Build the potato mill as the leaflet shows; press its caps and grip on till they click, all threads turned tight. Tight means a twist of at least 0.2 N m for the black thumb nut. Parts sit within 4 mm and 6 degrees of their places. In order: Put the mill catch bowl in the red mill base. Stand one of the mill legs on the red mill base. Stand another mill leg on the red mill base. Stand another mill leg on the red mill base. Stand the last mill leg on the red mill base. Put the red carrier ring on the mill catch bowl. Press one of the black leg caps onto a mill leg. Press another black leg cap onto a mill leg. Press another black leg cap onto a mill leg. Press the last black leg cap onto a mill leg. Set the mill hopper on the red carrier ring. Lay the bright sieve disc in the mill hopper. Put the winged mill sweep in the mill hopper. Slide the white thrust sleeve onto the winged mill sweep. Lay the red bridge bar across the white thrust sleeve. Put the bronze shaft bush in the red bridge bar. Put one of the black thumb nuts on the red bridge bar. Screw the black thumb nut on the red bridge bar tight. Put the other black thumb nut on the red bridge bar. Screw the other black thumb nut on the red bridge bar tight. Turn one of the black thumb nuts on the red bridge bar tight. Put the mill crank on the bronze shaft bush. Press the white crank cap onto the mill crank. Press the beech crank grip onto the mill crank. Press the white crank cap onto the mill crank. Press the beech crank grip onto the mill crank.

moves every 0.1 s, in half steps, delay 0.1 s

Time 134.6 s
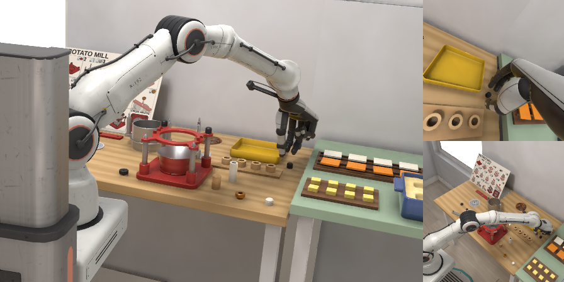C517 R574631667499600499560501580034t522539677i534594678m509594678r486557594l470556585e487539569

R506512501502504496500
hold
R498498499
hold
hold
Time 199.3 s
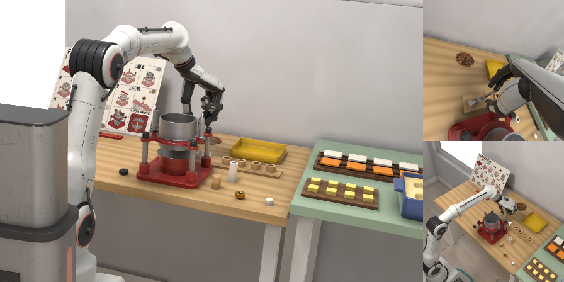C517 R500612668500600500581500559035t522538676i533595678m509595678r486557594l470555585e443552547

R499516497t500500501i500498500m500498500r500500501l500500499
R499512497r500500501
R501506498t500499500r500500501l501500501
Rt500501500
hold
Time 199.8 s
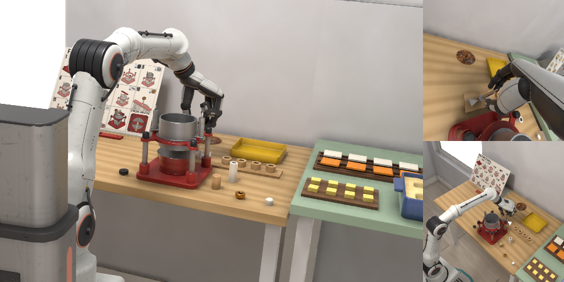C517 R500616668500600500581500559031t522540677i533592678m509592678r486557594l470555585e443552547

R499498497
Rt500503500i500497500m500497500
Rt500505500i500495500m500495500
Rt500505500i500495500m500495500
Rt500505500i500495500m500495500
Rt499504500i500495500m500495500
Rt499504500i500494500m500495500
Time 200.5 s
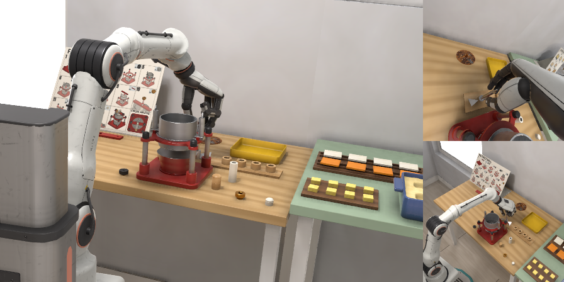C517 R500616668500600500581500559019t522546677i533587678m509586678r486557594l470555585e443552547

Rt500504500i500494500m500495500
Rt500505500i500494500m500495500
Rt500505500i500494500m500495500
Rt500505500i500494500m500495500
Rt500501499i500498499m500499499
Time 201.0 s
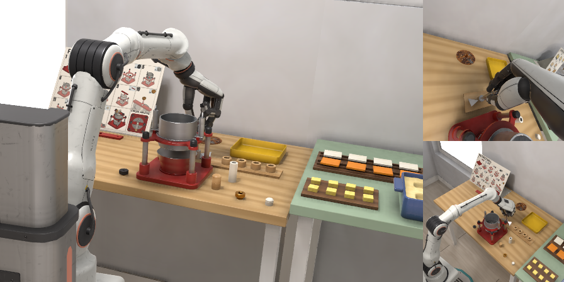C517 R500616668500600500581500559004t521553677i534578679m509578678r486557594l470555585e443552547

Rt501506498i499497498m500498498r500500498l500500499
Rt501512496i498495497m500496497r500500496l500500496
Rt502515495i498493497m499494497r500500496l501500496
Rr500500496l501501496
Rr500500496l501501496
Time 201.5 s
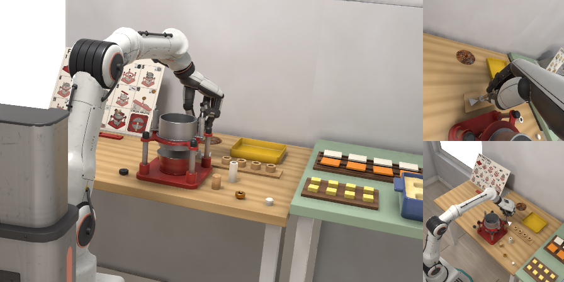C517 R500616668500600500581500559000t522555676i533576678m509577677r486557591l470555581e443552547

Rt501512496m500494498r500500496
Rr500501496l500501497
Rr500501496l500501497
R501494498
R501470498r499501496l500501497
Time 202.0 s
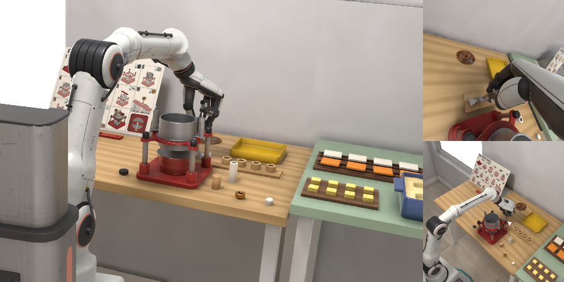C517 R500616668500600500581500559000t522556676i534575678m508576677r487557585l470557576e443552547

R499444497501498498500
R499430497501484498500
R499432497500470500500r500502498l500501499
R499436497500466500500
R497436496502464501500
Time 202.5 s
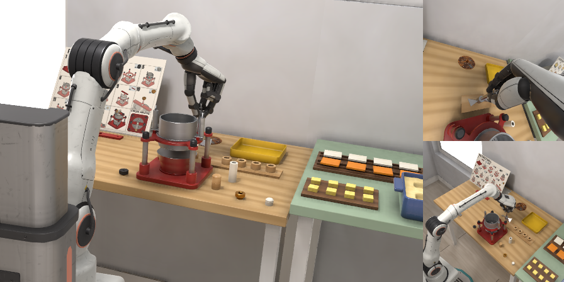C517 R500603668501600500574499567000t522556676i534575678m508576677r486559581l469559573e443551546

R499436493504464502500r499502499
R499434490504464502500
R497436489502464501500
R496436486502464501500
R495438484504464502500
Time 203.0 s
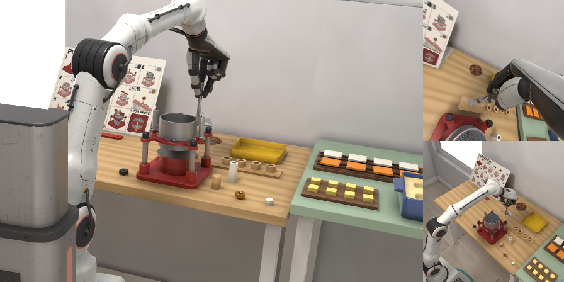C517 R500586667501600501547498588000t522556676i534575678m508576677r485561579l469559573e446551545

R494438481504464502500
R492442477502464501500
R489444474501466503500
R489448466501466503500
R485454460501464503500
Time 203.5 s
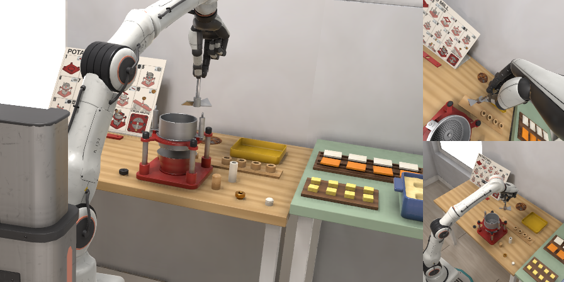C517 R498570662500600504514496599000t522556676i534575678m508576677r485561579l469559573e450553547

R483464452501464503500
R479474447499464502500
R477488442499464502500
R475500441499464502500
R477514442499464502500
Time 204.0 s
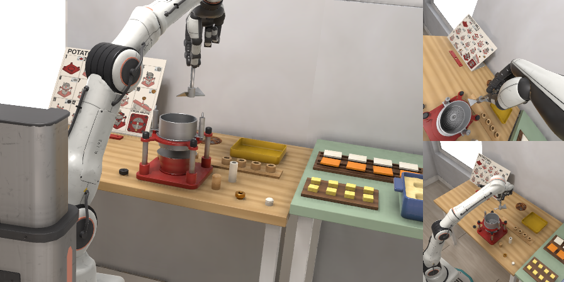C517 R493562650500600505480495598000t522556676i534575678m508576677r485561579l469559573e452552544

R479522443499464502500
R480530446498464504500
R482534454498466504500
R486532467498472504500
R490526476496480503500
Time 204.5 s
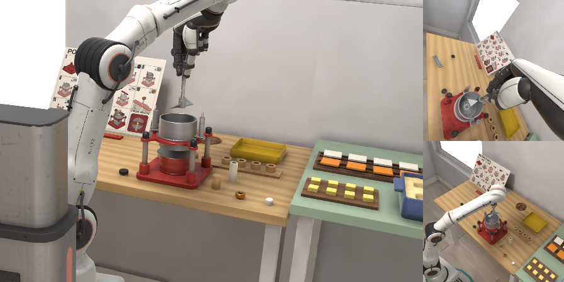C517 R487568636498600507449493586000t522556676i534575678m508576677r485561579l469559573e449549535

R495516488
R497506496497498501500
hold
hold
hold
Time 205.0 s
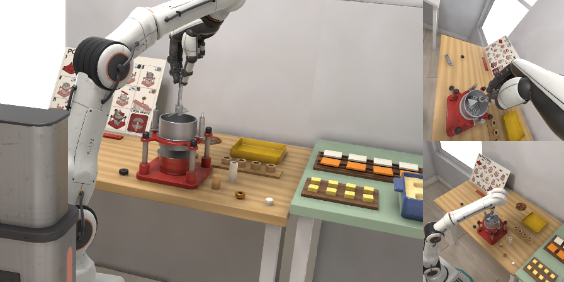C517 R486572633497600505441494581000t522556676i534575678m508576677r485561579l469559573e449549535

R499498497
hold
hold
R499498497501492498500
R497498496500484496500
R496500498499488497500
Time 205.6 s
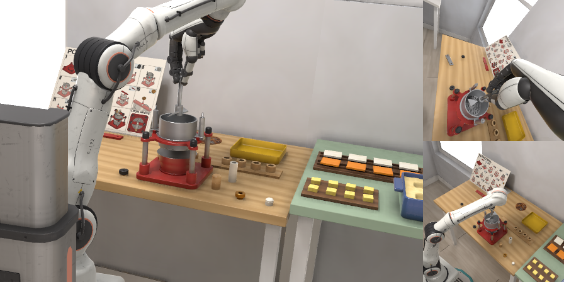C517 R486572633497600505439494579000t522556676i534575678m508576677r485561579l469559573e449549535

hold
hold
hold
hold
hold
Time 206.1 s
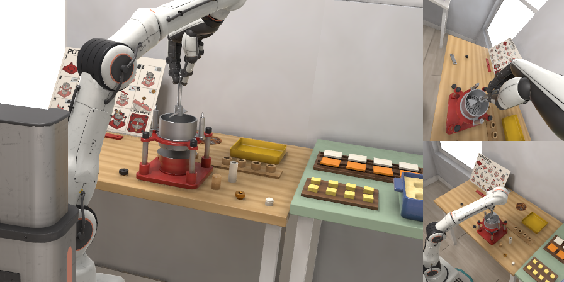C517 R486572633498600505435495576000t522556676i534575678m508576677r485561579l469559573e450550537

hold
R501504498
R500514500
R500522500
R498526499
R499530497
R499532497
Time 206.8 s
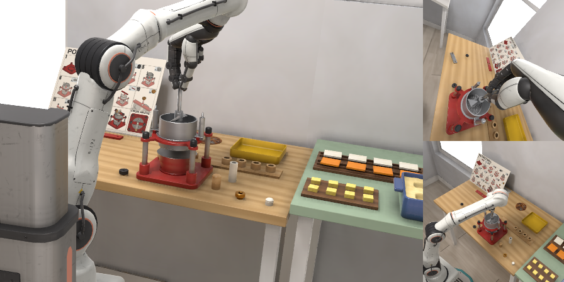C517 R486577633498600504435495576000t522556676i534575678m508576677r485561579l469559573e449549535

R501530498
R501526498
R498522499
R498518499
hold
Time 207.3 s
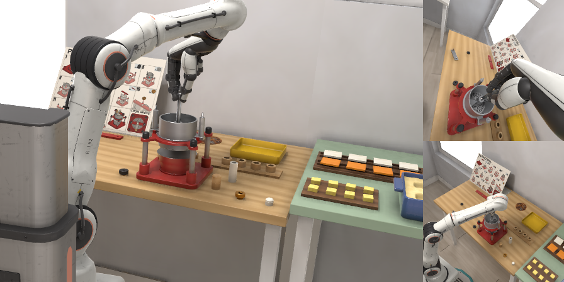C517 R486585633498600505435495576000t522556676i534575678m508576677r485561579l469559573e447549533

R501500498
R501498498503500499500
hold
hold
hold
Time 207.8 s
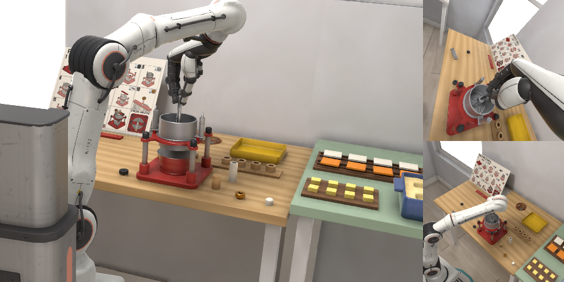C517 R486586633498600506435495576000t522556676i534575678m508576677r485561579l469559573e447548533

R498502499
R498506499
R499510497
R499510497
R500508500
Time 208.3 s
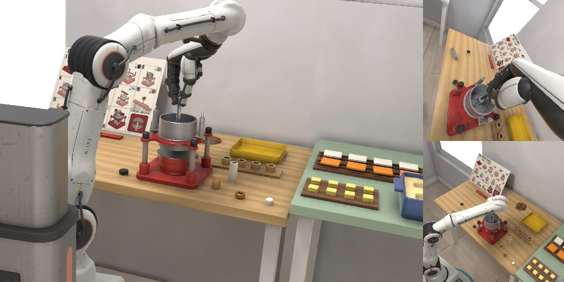C517 R486588633498600505435495576000t522556676i534575678m508576677r485561579l469559573e446548532

R500508500
R499510497
R499510497
R500508500
R500508500
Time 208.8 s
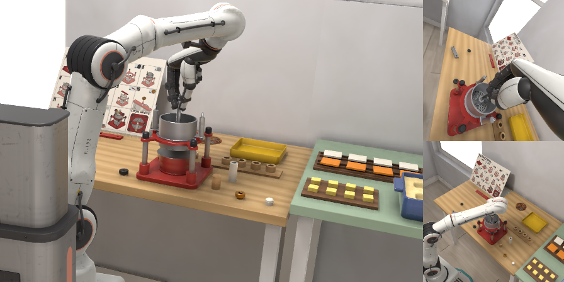C517 R486591633498600505435495576000t522556676i534575678m508576677r485561579l469559573e446548532

R499508497
R499508497
hold
hold
hold
